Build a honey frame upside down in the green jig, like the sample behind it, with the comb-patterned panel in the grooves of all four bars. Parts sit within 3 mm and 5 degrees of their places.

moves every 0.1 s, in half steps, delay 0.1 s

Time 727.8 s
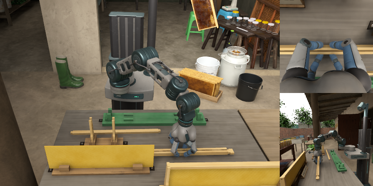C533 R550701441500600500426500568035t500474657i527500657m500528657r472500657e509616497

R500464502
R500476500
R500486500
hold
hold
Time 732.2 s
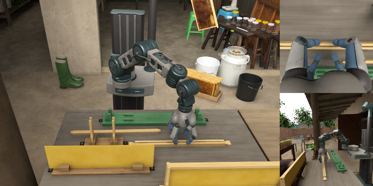C533 R552697457500600500426500567058t500461658i538500657m500538657r461500657e510614513

R500536502
R500524502
R500516502
R500508500
hold
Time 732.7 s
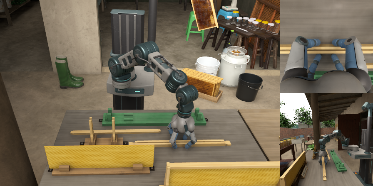C533 R552704457500600500427500568057t500462658i538500657m500538657r462500657e510616512

Rt500502500i499500500m500499500r501500500
Rt500505500i496500500m500495500r505500500
Rt500505500i496500500
R500500500t500505500i496500500m500495500r505500500
Rt500505500i496500500m500495500r505500500
Rt500505500i496500500m500495500r505500500
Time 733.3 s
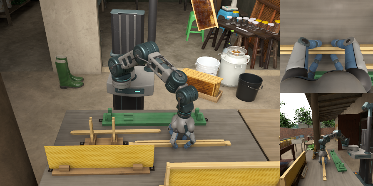C533 R552704457500600500427500568045t500468658i534500657m500533657r467500657e510616512

Rt500506500i496500500m500495500r505500500
Rt500500499i496500500m500501500r500500499
Rt500502499i499500500m500499499r501500499
Rt500509496i490500496m500487495r512500495
Rt500516494i480500491m500477490r523500491
Rt500519491i474500487m500472486r528500486
Rm500474487r527500487
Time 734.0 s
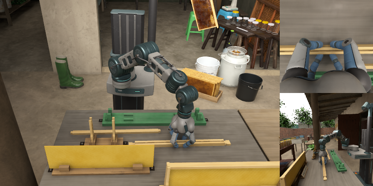C533 R552704457500600500427500568036t500473657i528500657m500528657r471500657e510616512

R500494500t500518492
R500488500
R500478500
R500468500
R500460500
